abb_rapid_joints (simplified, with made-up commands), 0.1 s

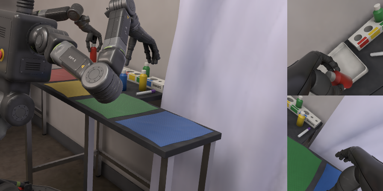R joints -4 75 59 135 89 -103 32, 320 -389 208, 0 0 -100, 100 0 0, 96, tips 15 -12 123, 21 106 124, 4 106 125, -13 107 122, -28 104 102. L joints 101 58 -79 115 68 -78 52, 520 222 145, 0 0 -100, -99 11 0, 30, tips 16 -22 124, 24 -66 125, 6 -68 125, -10 -43 56, -22 -42 51. Torso joints 192. Base. Camera -506 -1336 445, 65 71 -28, 75 -66 7
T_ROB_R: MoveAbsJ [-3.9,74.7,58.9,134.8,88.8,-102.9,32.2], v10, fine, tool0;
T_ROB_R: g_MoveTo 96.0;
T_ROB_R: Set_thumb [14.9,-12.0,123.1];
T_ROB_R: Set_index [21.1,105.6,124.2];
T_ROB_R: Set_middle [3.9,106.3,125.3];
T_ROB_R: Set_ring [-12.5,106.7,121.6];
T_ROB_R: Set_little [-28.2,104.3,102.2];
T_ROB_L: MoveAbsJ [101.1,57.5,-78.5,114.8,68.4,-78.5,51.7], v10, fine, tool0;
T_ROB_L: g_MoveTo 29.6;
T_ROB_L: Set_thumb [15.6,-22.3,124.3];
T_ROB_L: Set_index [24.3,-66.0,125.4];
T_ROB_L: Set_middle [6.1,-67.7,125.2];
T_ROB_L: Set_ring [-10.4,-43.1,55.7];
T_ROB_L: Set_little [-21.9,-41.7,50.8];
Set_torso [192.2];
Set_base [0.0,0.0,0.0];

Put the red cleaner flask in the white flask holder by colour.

T_ROB_R: MoveAbsJ [-3.8,74.7,58.9,134.8,88.9,-103.0,32.2], v10, fine, tool0;
T_ROB_L: MoveAbsJ [101.2,49.5,-79.3,107.6,66.9,-78.4,51.7], v400, fine, tool0;
T_ROB_L: g_MoveTo 14.7;
T_ROB_L: Set_thumb [17.2,-39.5,120.3];
T_ROB_L: Set_index [23.0,-58.0,123.4];
T_ROB_L: Set_middle [5.5,-58.8,122.4];
T_ROB_L: Set_ring [-10.7,-43.4,55.5];
T_ROB_L: Set_little [-21.4,-41.7,50.7];
